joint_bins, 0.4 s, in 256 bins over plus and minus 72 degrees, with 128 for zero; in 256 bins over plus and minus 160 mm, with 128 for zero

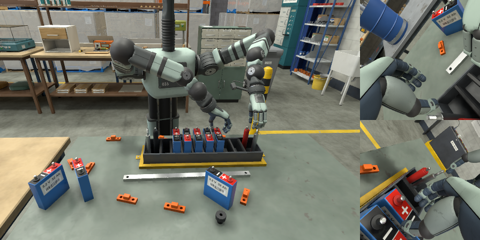R joints 117 9 62 99 24 -12 -69, 442 115 136, 2 3 -100, 16 99 3, 36, tips 12 14 104, 17 63 105, 3 63 105, -11 61 102. L joints 141 52 44 119 48 3 -42, 500 231 177, 0 0 -100, -97 25 0, 33, tips 13 -17 105, 17 -62 105, 3 -62 105, -11 -63 102. Torso joints 786. Base. Camera 1097 -266 572, -84 27 -47, 30 95 2

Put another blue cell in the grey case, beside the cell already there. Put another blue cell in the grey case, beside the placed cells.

142 147 131 149 143 142 156 106 128 130 128 129 127 128 128 127 128 128 128 128 108 101 137 95 108 108 106 106 128 128 128 128 128 128 128 128 128 128 128 128 128 128 128 128
